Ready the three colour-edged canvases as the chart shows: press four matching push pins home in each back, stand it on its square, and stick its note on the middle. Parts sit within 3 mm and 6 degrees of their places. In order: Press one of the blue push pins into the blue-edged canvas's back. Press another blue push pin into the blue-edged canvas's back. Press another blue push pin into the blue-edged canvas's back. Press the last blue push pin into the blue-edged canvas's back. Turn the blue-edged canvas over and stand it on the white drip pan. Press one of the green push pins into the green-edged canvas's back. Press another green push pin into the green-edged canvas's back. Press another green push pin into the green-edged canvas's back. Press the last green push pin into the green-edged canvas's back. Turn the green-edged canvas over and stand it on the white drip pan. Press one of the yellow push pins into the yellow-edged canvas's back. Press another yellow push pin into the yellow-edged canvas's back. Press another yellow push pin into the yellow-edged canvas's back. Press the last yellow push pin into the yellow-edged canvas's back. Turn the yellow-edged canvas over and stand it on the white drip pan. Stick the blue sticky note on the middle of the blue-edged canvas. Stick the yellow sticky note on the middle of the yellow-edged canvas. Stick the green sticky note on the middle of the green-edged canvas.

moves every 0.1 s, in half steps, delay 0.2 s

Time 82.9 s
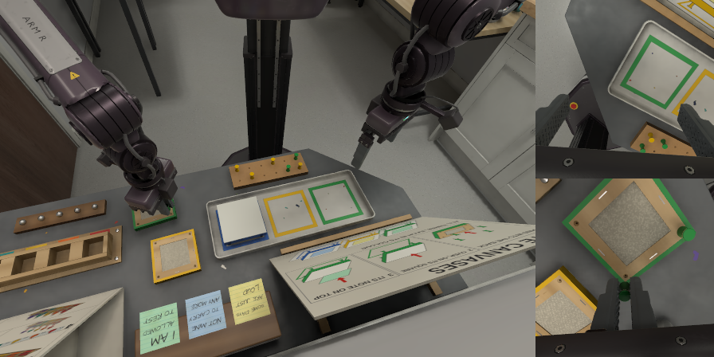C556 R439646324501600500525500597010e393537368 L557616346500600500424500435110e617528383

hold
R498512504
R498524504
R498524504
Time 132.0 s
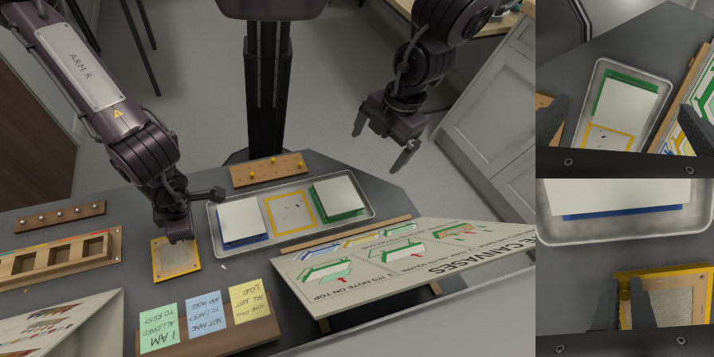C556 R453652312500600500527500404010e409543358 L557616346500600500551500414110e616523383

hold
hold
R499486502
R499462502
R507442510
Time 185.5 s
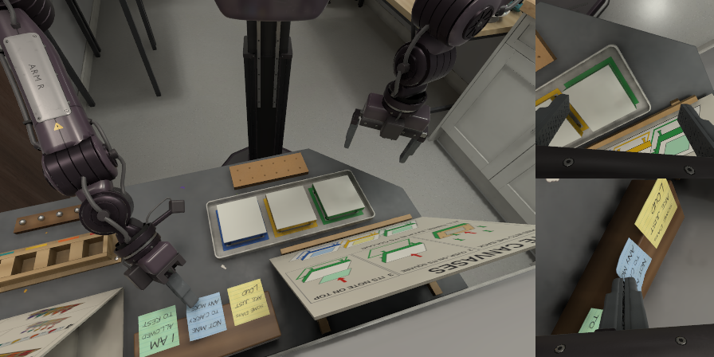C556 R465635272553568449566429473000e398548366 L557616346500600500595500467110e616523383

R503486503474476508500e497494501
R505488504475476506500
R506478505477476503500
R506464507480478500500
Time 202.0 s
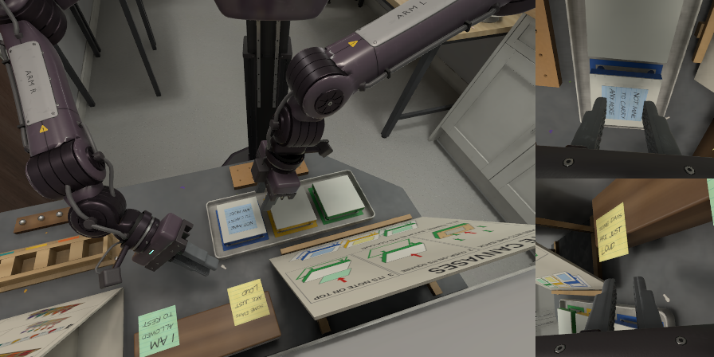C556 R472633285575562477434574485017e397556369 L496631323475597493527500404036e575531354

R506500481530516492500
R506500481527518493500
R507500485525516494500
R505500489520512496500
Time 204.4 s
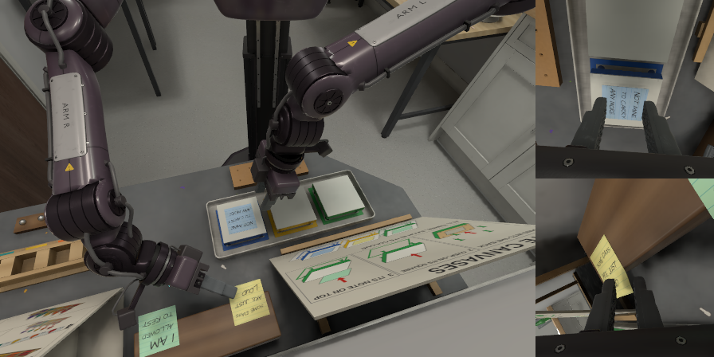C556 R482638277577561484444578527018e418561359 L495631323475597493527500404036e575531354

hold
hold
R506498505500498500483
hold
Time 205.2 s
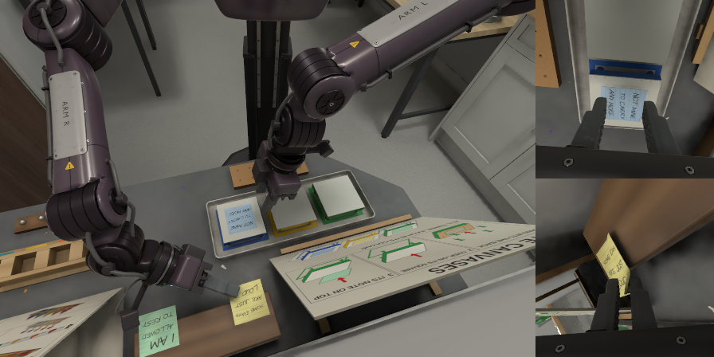C556 R483636277578561484444578527003e418560359 L496631323475597493528500404036e575531354

hold
hold
hold
R502494505495500506500
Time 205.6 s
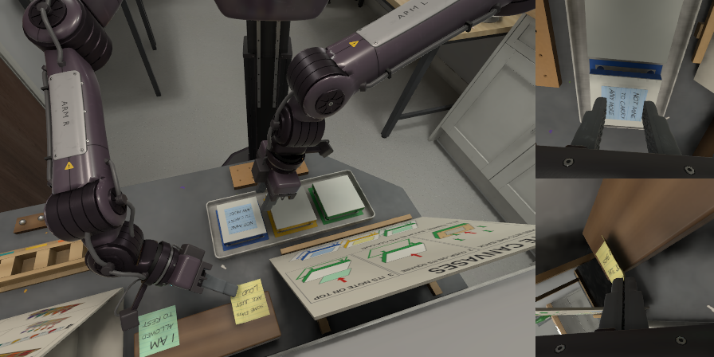C556 R483636277578561485444578527000e418560359 L496631323475597493527500404036e575531354

R504490506488498517500
R505488509483496523500
R505486509479494526500e479476497
R506484507478488523500
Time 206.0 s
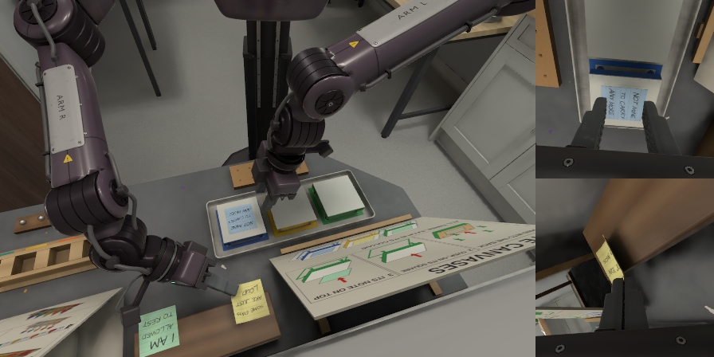C556 R483635277572567482437574521000e416559359 L496631323475597493527500404036e575531354

R506482505476482518500
R508484506474478513500
R506482505474478508500
R508470506479480503500
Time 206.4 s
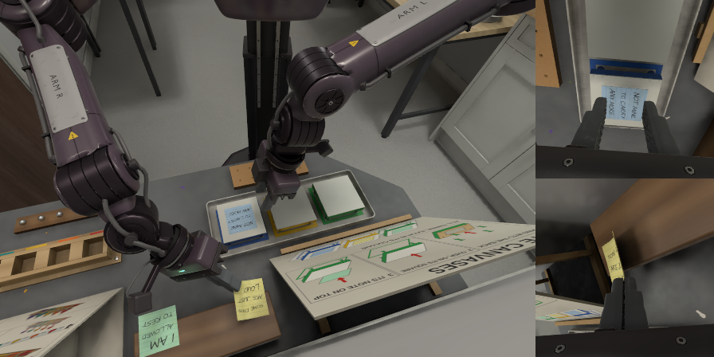C556 R485632278563574477424565502000e411554359 L496631323475597493527500404036e575531354

R510456507484482501500
R508452506489486499500
R508456506492490499500
R506472505496494498500
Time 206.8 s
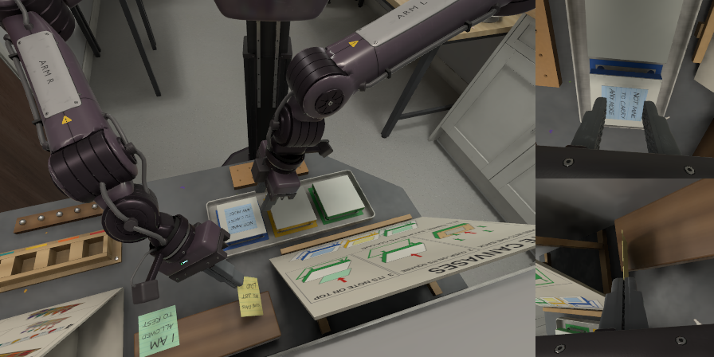C556 R486625279564572476424561481000e407550360 L496631323475597493527500404036e575531354

R503490503
hold
hold
R489484519 L526500510500500500540
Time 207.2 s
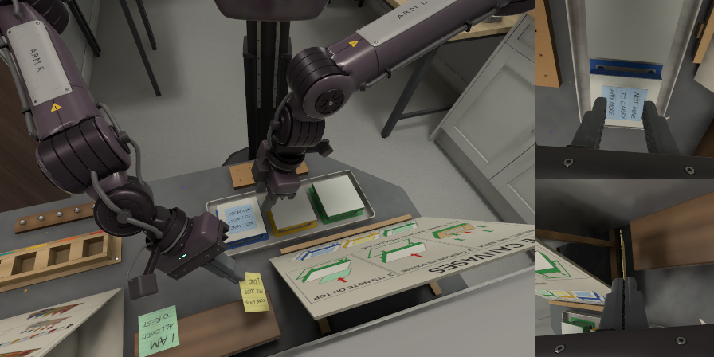C556 R487620279566571476425562476000e406548360 L496631323475597493527500404036e575531354

R480470539 L553500518500500500540
R480464563e446484532 L574498525500500500540e563490522
R490470584501500498500e442488541 L585498530500500500540e568486529
R503482594e450498541 L590498530500500500540
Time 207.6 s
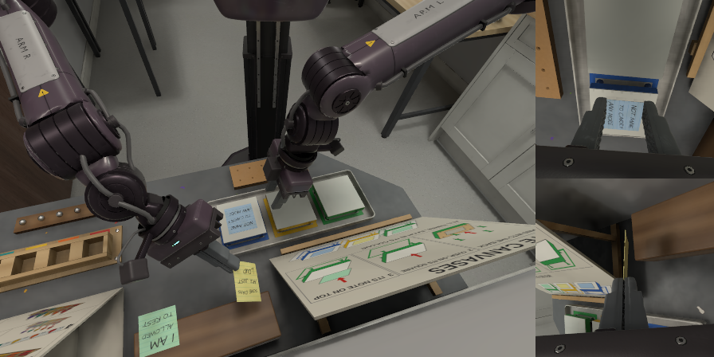C556 R484616284566571476425562477000e401547363 L503631325475597493527500404036e581531355

R516496595501502498500e461504537 L582500527500500500535
R526506593 L563502520500500500500
R534516590 L543500513
R538522585501500498500 L523498506
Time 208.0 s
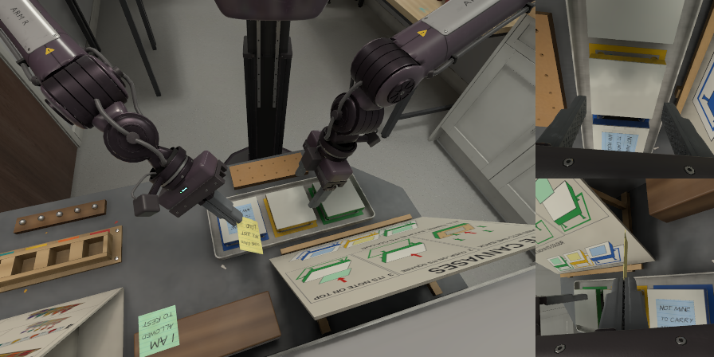C556 R486613305566571475425563478000e389546373 L522631330475597493528500404081e597528364

R544528582
R549536575 L499500502
R555542567501500498500e521528488
R559546553e531534481
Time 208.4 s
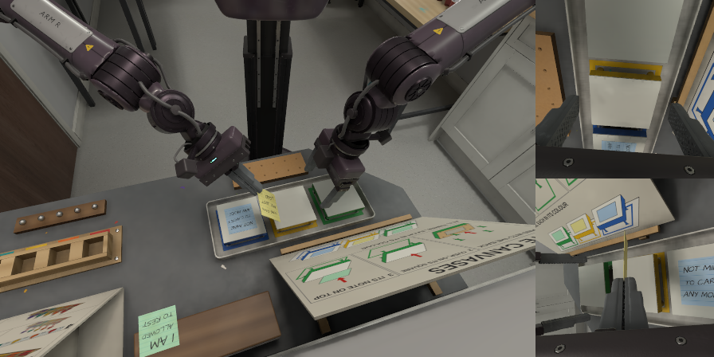C556 R495619323567570475426563478000e386550378 L526631331475597493527500404090e602528367

R558546537e537536477
R545538523
R530526511
R515514505
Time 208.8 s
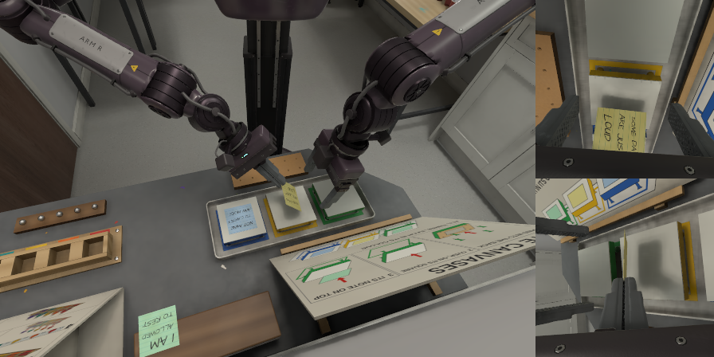C556 R508629333567570476426564479000e392557374 L526631331475597493528500404090e601528367

hold
hold
hold
hold
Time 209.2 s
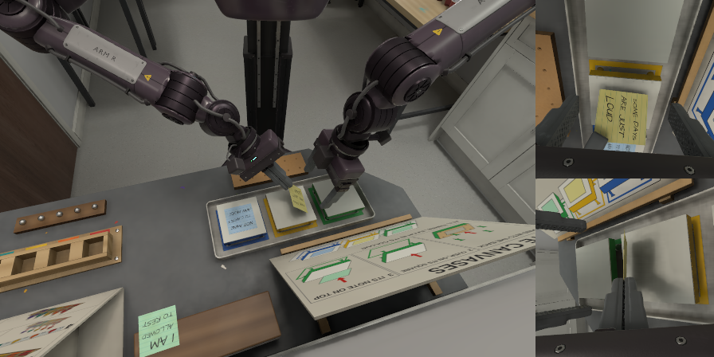C556 R511632333567570476426564478000e395560373 L526631331475597493527500404090e601528367

hold
hold
R497498501
hold
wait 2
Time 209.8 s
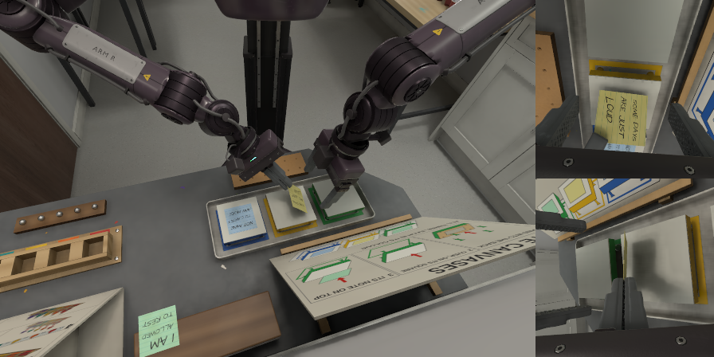C556 R511632333567570475426564478000e395560373 L526631331475597493528500404090e601528367

R500502500501500498500 L480512495500500500486
R498508499 L463528490
R496510500501500498500 L460540491
R496508500501500498500 L468546492
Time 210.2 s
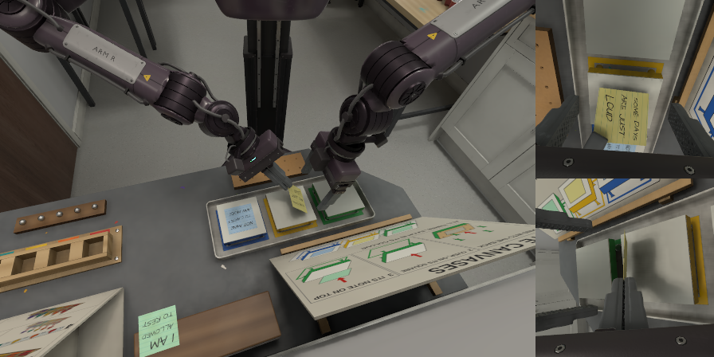C556 R511633333568569476427564479000e395560373 L523633330475597493527500404090e600529366

R496508500503500499500 L481544498
R497508501 L495538502
R497510501504504502500 L501528503e491514496
R491512500505508504500 L504516502e493508497
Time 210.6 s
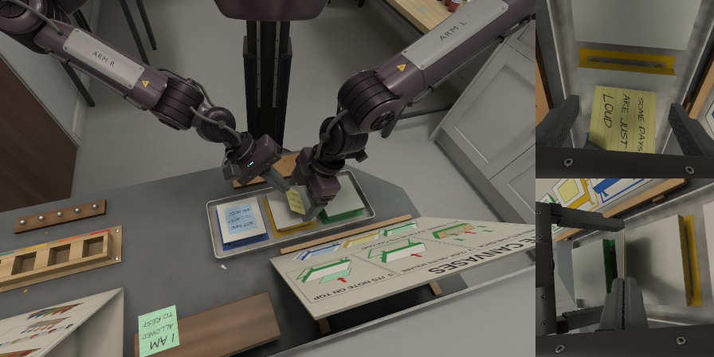C556 R509635332568569477427565480000e395561373 L517643329475597493527500404085e592535361

R489514499506510505500 L501508503e496504498
R492516499508510506500 Le496504498
R495514498507512508500
R496514500507512508500
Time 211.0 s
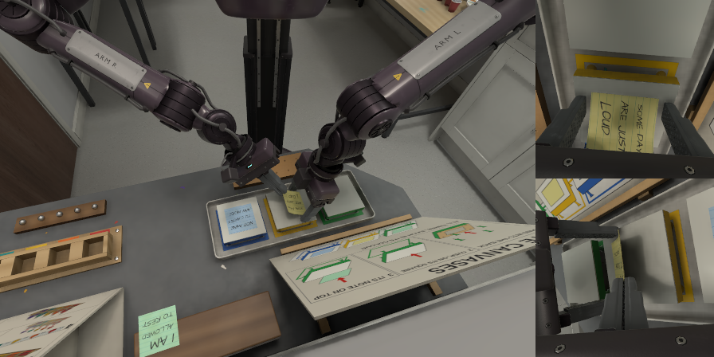C556 R508638332565572476424564487000e396561374 L517646329475597493528500404076e591537360

R497512501506510505500
R500510500506508505500
hold
R502500501500502500500
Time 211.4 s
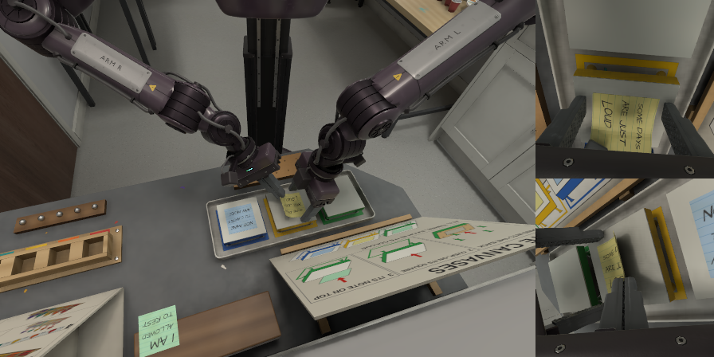C556 R507641332559576475421561497000e398562372 L517646329475597493528500404076e591537360

hold
hold
L501492503
R499498502 L501482503500500500460
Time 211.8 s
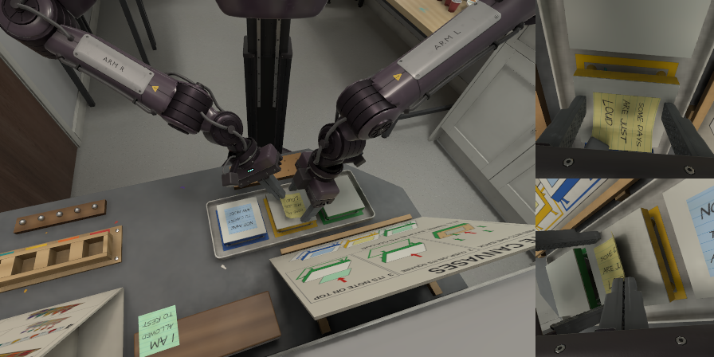C556 R507642332558577475420560499000e398563372 L517646329475597493528500404076e591537360

L496482500
R499498502500500500500 L493492501502500501500
L495502502
L497508501
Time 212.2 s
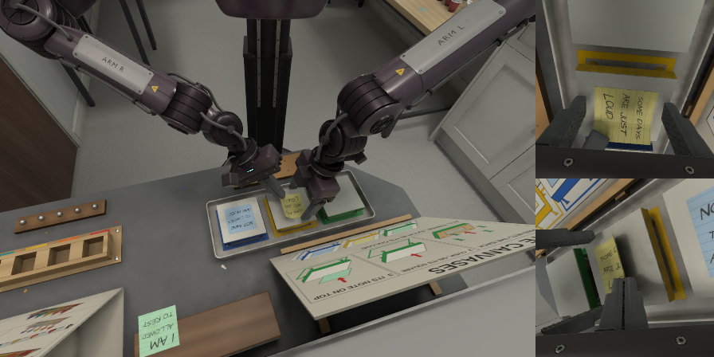C556 R507642332559577475420560499000e398563372 L517643329475597493527500404076e592536361

L499510502
L501508503
L501508503
L499508502
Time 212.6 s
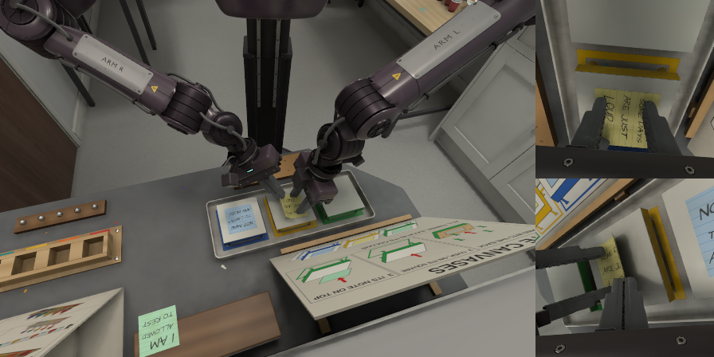C556 R507642332559577475420560499000e398563372 L516645329475597494528501404036e591537360

hold
R499500502500500500517
hold
hold
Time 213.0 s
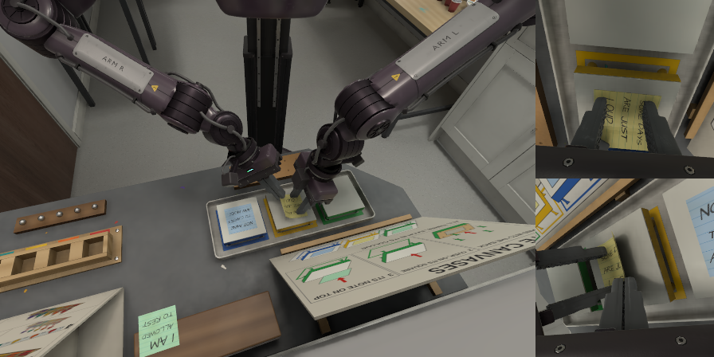C556 R507642332558577475420560499000e398563372 L517646329475597493528500404036e591538360

hold
hold
R499498502
hold
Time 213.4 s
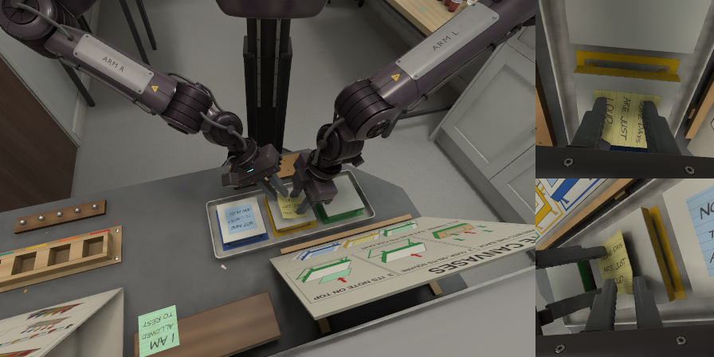C556 R507642332559577475420560499017e398563372 L516646328475597493528500404036e591538360

hold
R492488503
R483478508
R478470510
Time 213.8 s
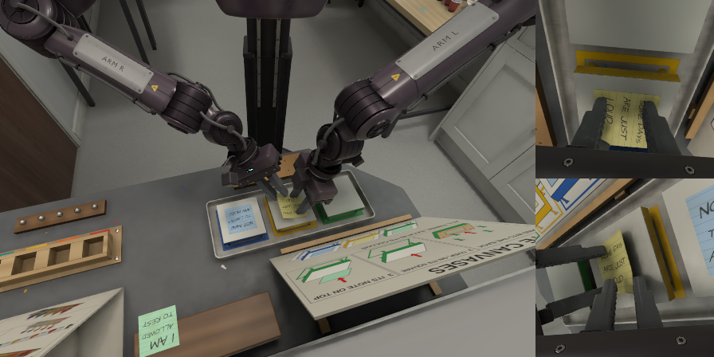C556 R507641332558577475420560499017e398563372 L516646328475597493528500404036e591538360

R473462512 L501506503
R460450515 L501496503
R449442516e455460526 L497484501
R445444514e453456531 L482482496e485490489
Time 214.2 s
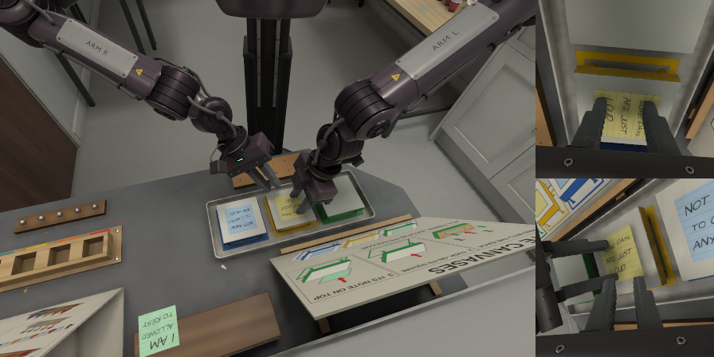C556 R501634334558577475420560499017e393559375 L517646329475597493528500404036e591538360

R444450512 L471488496
R455462508 L474500495
R469476506 L482512496
R488488503 L494516499
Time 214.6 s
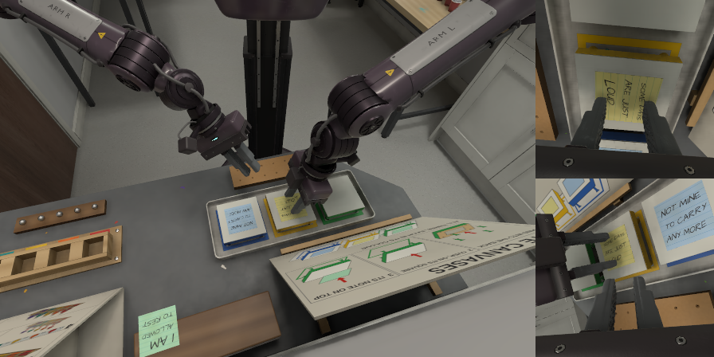C556 R489622337558577475420560499017e382550383 L512643327475597494527501404036e588536359

L501516503
hold
L504504502
L504494502
